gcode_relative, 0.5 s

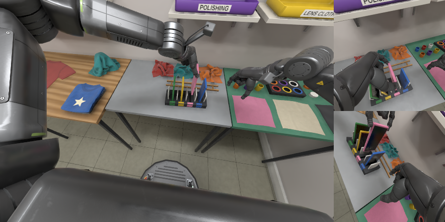R 491 -254 171, 0 0 -100, 83 55 0, 50, tips 15 2 125, 15 91 126, 7 44 74, -10 41 66, -21 39 60. L 538 -61 230, 1 -49 -87, -100 -2 0, 43, tips 16 -7 124, 15 -86 125, 6 -45 63, -10 -43 56, -22 -41 51. Base. Head 8 54. Camera 97 8 556, 52 8 -85, 14 -99 -1

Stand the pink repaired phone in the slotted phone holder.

T1 G91 G1 X0.0 Y0.0 Z0.0 A0.0 B0.0 C0.0 S50.4
T2 G91 G1 X0.2 Y-0.3 Z-36.1 A0.1 B0.1 C-0.5 S28.1
T2 M100 (thumb) -1.2 0.3 -0.5
